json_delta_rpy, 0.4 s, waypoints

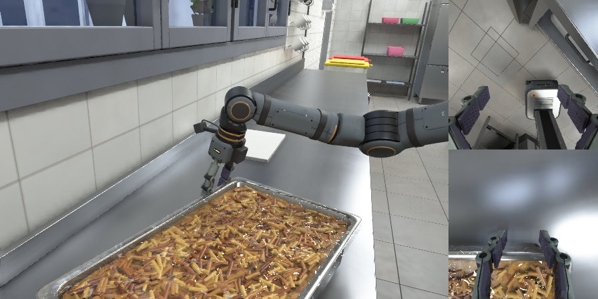R 503 -658 101, 13 -23 -96, -87 -50 0, 55. L 642 214 49, 0 0 -100, 0 -100 0, 106. Camera 815 55 489, -40 -85 -35, -91 41 4

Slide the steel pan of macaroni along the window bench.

{"right": {"position": {"x": -10.9, "y": 12.5, "z": 1.1}, "rotation": {"roll": 2.1, "pitch": 1.4, "yaw": -0.1}}, "left": {"position": {"x": -0.9, "y": 1.9, "z": 0.3}, "rotation": {"roll": -0.1, "pitch": -0.2, "yaw": 0.0}}}
